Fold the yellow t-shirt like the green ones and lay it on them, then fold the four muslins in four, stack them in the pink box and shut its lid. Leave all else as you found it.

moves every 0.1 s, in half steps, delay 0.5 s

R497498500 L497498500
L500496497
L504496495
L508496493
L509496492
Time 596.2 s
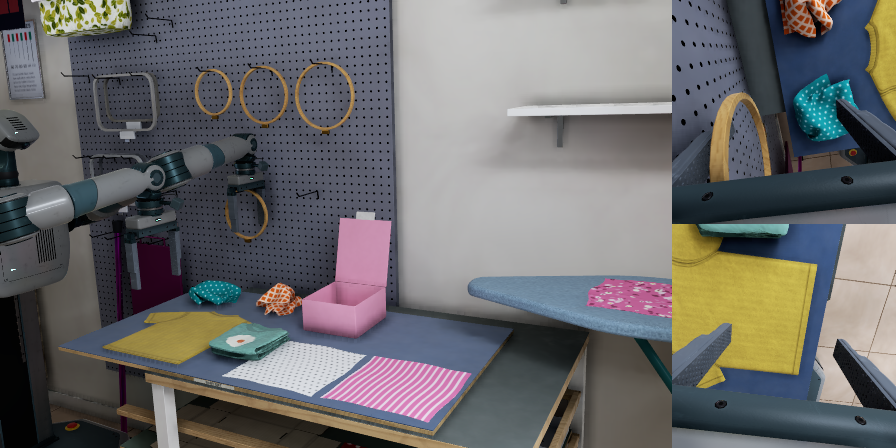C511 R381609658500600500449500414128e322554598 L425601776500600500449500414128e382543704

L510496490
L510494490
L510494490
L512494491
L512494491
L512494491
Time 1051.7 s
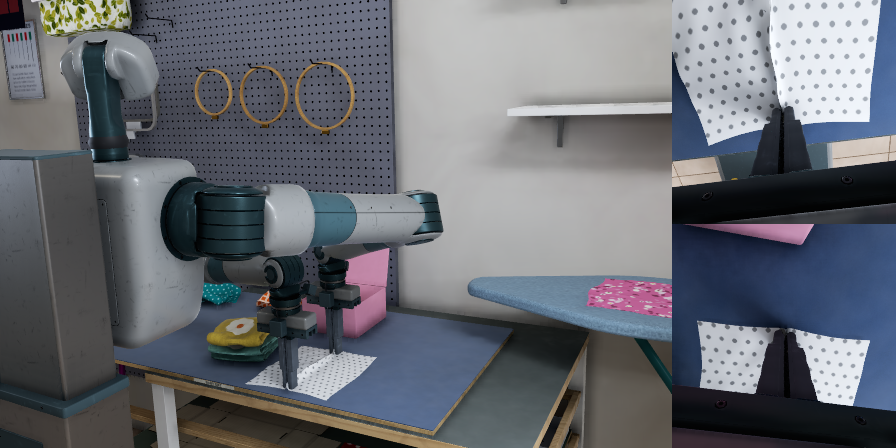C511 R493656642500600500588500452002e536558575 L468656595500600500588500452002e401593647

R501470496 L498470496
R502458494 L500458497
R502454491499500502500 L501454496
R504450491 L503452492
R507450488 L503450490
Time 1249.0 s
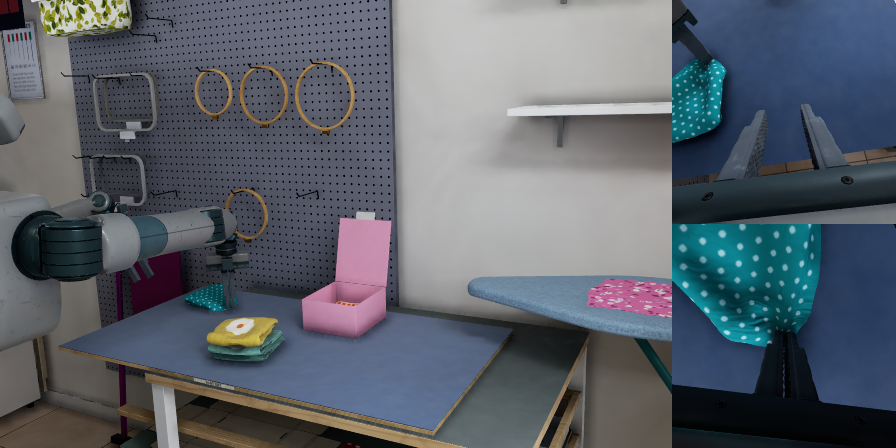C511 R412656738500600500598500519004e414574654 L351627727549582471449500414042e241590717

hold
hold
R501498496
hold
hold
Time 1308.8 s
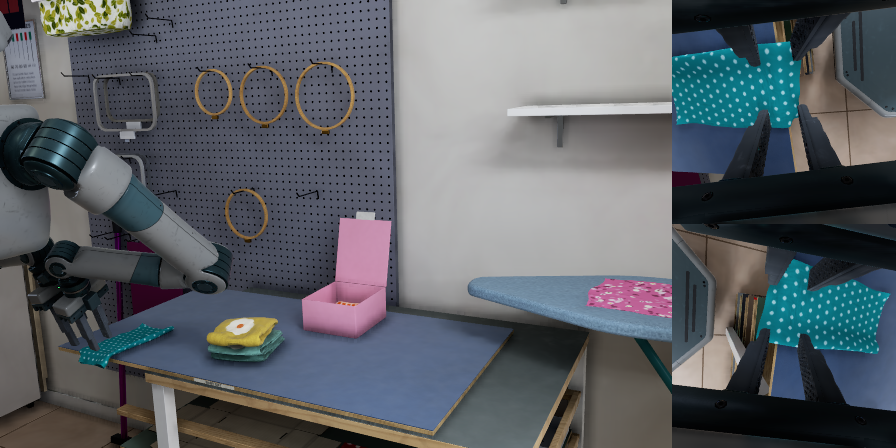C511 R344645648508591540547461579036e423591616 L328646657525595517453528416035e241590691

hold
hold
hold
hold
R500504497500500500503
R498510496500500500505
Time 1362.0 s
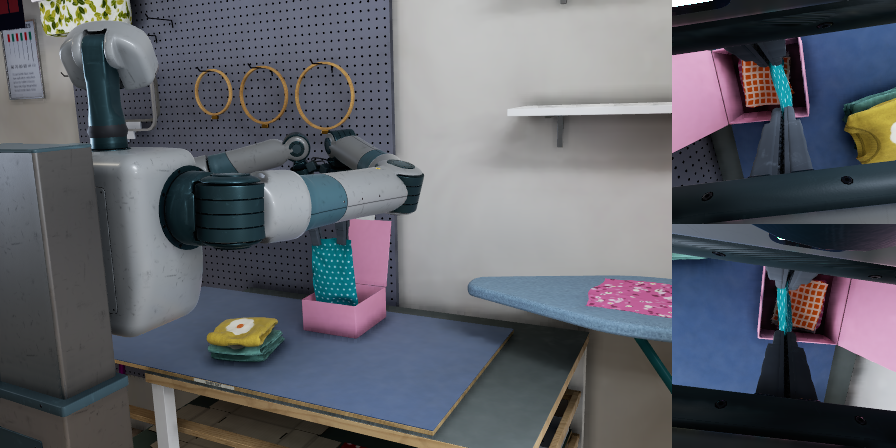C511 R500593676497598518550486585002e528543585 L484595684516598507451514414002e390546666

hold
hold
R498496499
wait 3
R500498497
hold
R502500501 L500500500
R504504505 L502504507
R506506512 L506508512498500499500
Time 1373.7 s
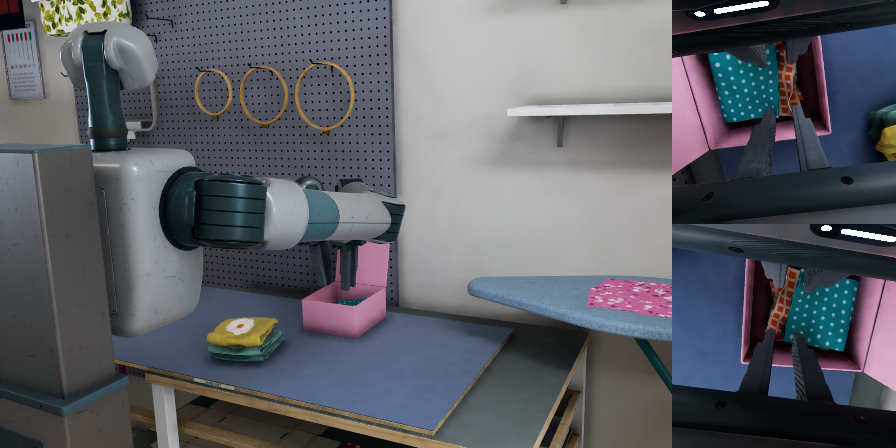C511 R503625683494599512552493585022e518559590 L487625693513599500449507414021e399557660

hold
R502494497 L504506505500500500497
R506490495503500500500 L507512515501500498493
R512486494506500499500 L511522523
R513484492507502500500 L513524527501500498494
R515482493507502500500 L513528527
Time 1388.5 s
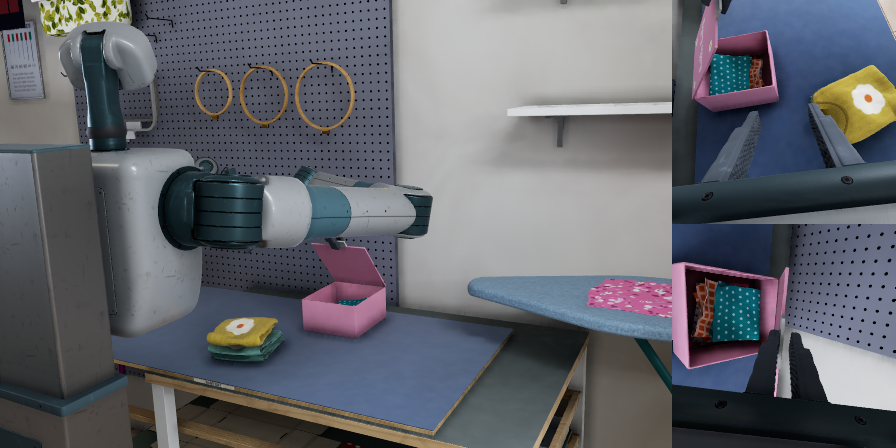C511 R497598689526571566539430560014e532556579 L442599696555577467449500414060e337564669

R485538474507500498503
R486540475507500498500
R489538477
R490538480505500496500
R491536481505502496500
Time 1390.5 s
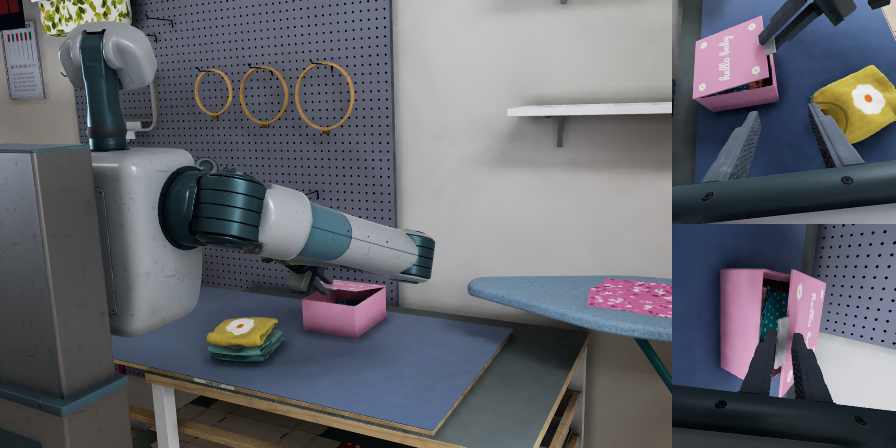C511 R489623676531560574534421551020e532577571 L442599696555577467449500414060e337564669

R500504497
R501508496
R499508494503500500500
R499510494
R499512494
R499514494501502498500
R501514496
R498514496501502498500
R498514496503500500500
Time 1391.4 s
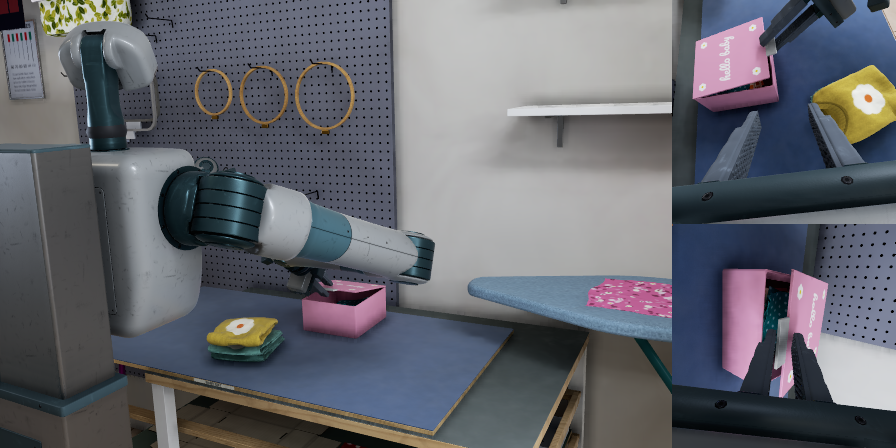C511 R489625676531560574534421550020e532578570 L442599696555577467449500414060e337564669

R498514496503500500500
R500512497503500500503
R500512497
R500514497501500498500
R500514497501500498500
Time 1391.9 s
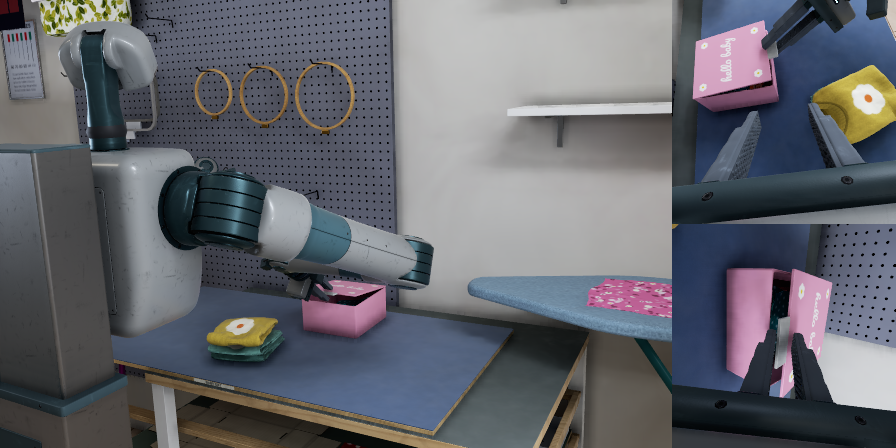C511 R489627675532559574534420549020e531580570 L442599696555577467449500414060e337564669

R500514497
R500514497
R501514496503500500500
R501514496
R500512497
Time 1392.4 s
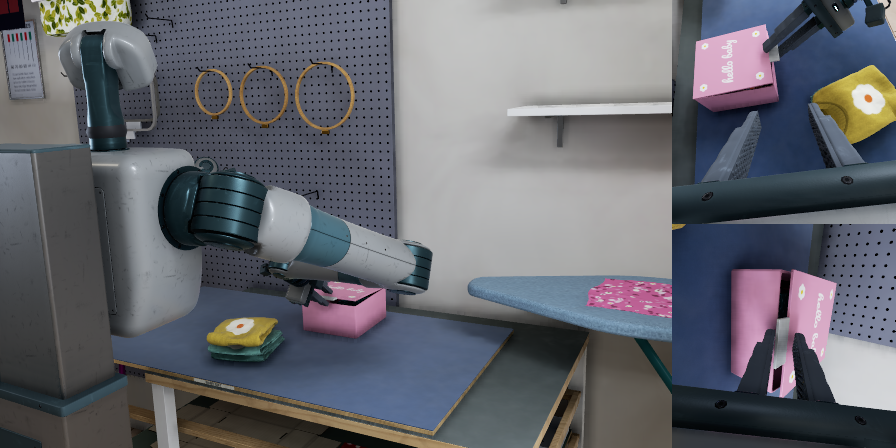C511 R488630675532558575534419548023e530582569 L442599696555577467449500414060e337564669

R500512497
R500512497e498502503
R500512497
R500514497
R501498498
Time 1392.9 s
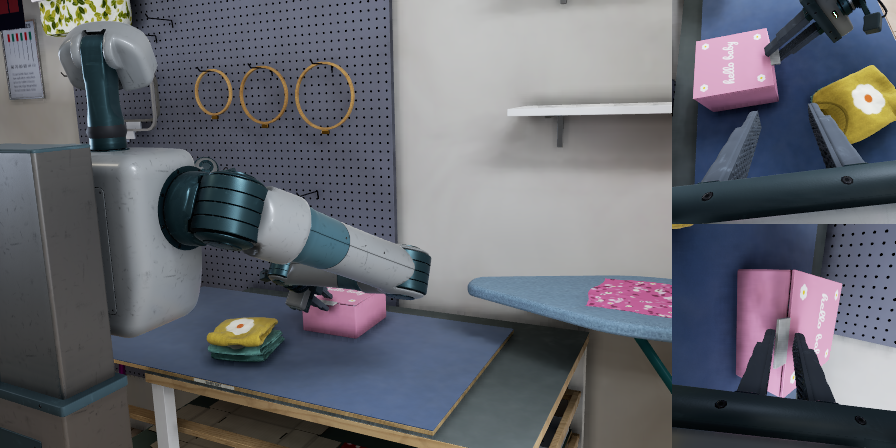C511 R488633675533557575533419548023e530585568 L442599696555577467449500414060e337564669

hold
hold
hold
hold
R500498497500500500500
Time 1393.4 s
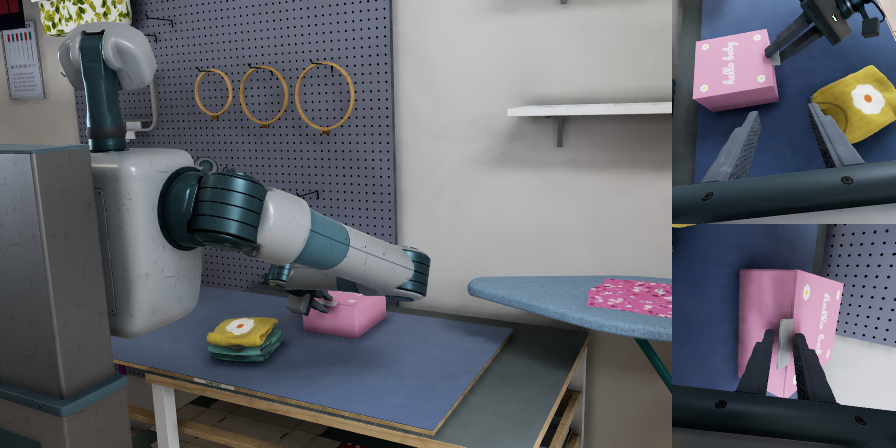C511 R488635675533556576533418546024e529585568 L442599696555577468449500414060e337564669

R499496494500500500507
R495490486
R491484476500500500512
R487476468
R484470461500500500506
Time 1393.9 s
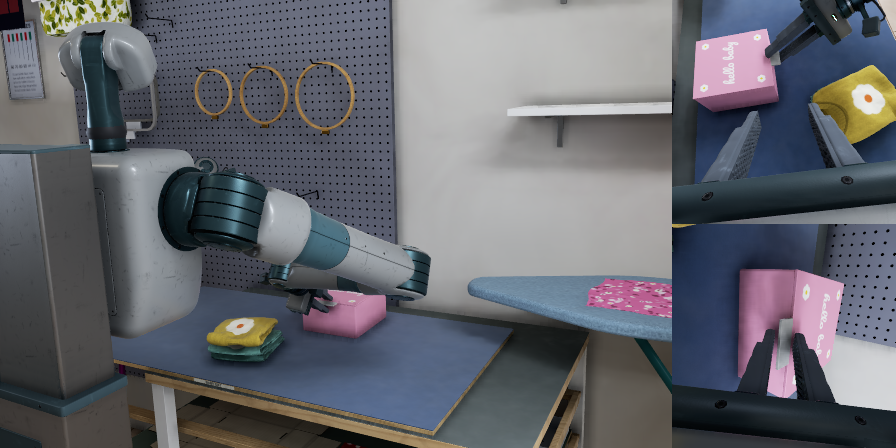C511 R488635675533557576533418547023e530585569 L442599696555577467449500414060e337564669

R482466457
R484462454500500500506
R488458452
R492452450500500500507
R496446448
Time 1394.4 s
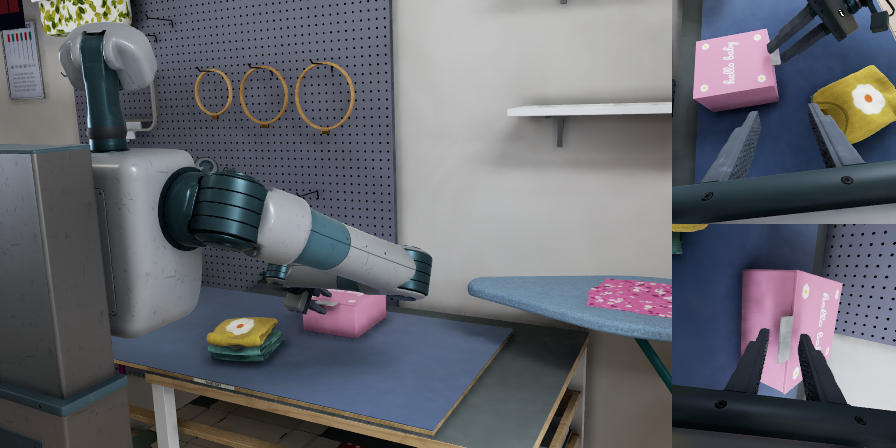C511 R487633671533557576533418547043e530585568 L442599696555577467449500414060e337564669

R502440447500500500505
R508438446497500500500
R511438448496500502504
R514438451492500504500
R516438452488500506504e531452485
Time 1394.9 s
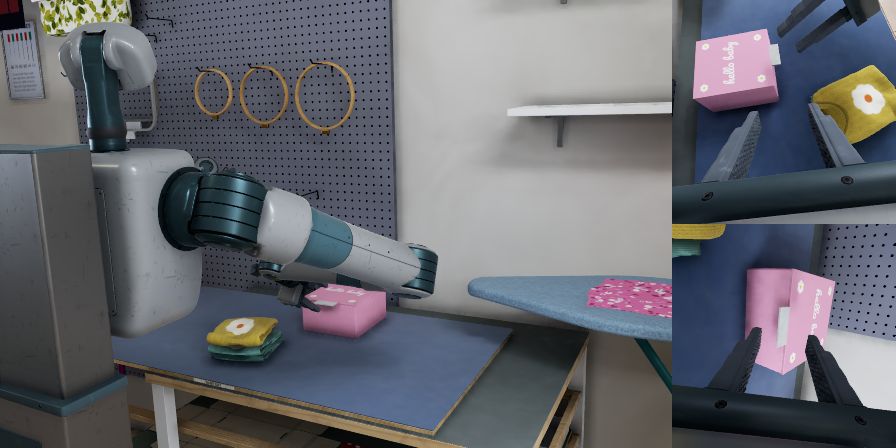C511 R484625663533557576533418547056e533583566 L442599696555577467449500414060e337564669

R516440452484500508500e532444487
R517440453484500508504
R519442454484498508500
R519442457486500509503
R520444460486498509500
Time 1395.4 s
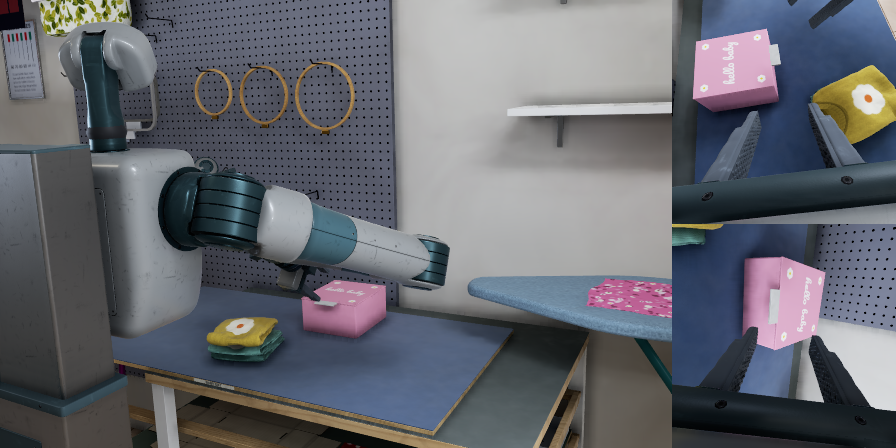C511 R486614653532559574534420549069e538578563 L442599696555577467449500414060e337564669

R520448463487500508500
R522450467487500508500
R523454469488500506504
R522460474488500506500
R518466479
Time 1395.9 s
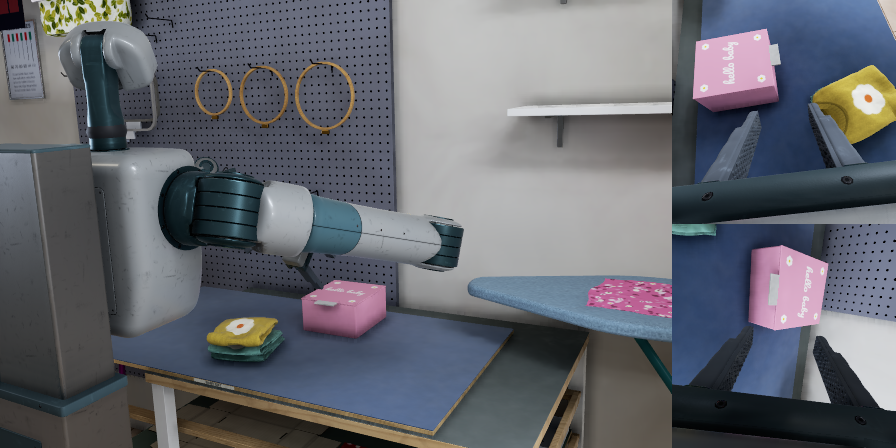C511 R489602645528568568538427557076e544568560 L442599696555577467449500414060e337564669

R512478484495500504500
R507486490
hold
R500496497
hold
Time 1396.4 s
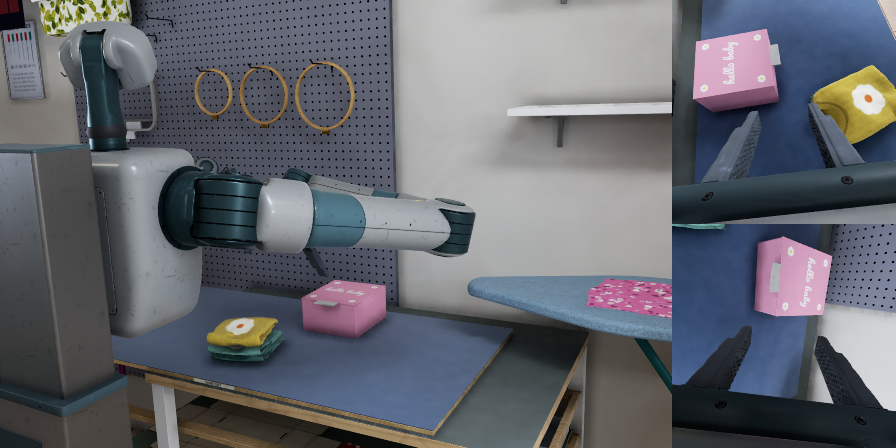C511 R493594639524575562541434563080e548559556 L442599696555577467449500414060e337564669

hold
hold
hold
R498500499
hold
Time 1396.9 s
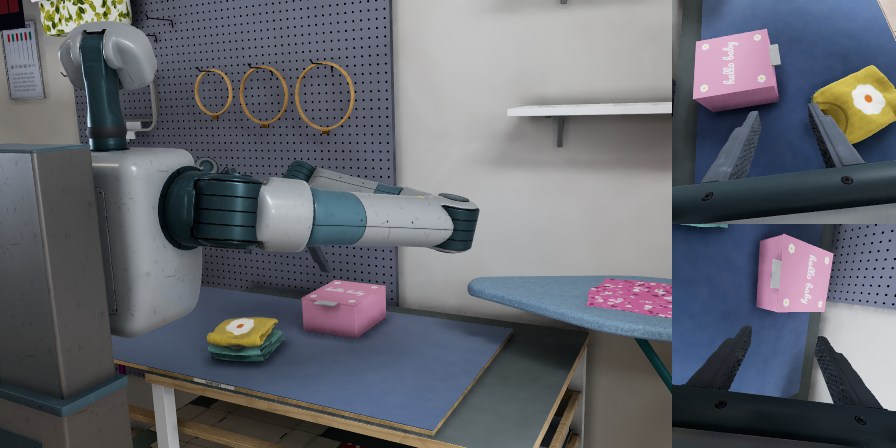C511 R495592638523576561541436564080e550557554 L442599696555577467449500414060e337564669

hold
hold
hold
hold
hold
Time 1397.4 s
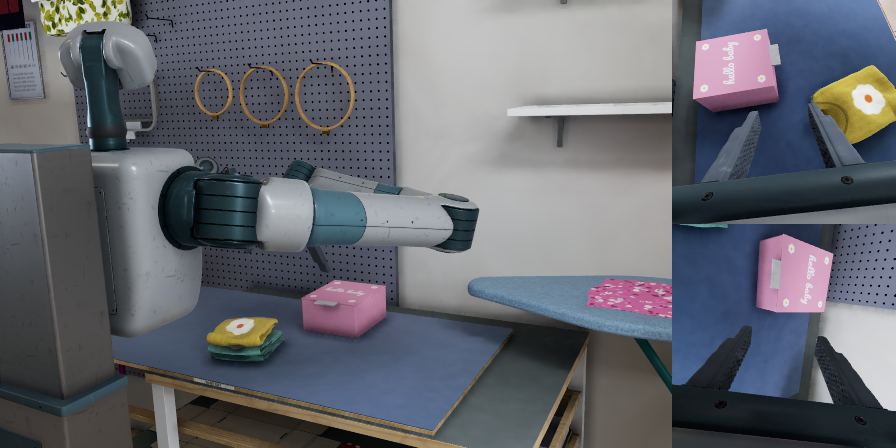C511 R494592638523576561541436564080e550557554 L442599696555577467449500414060e337564669

done
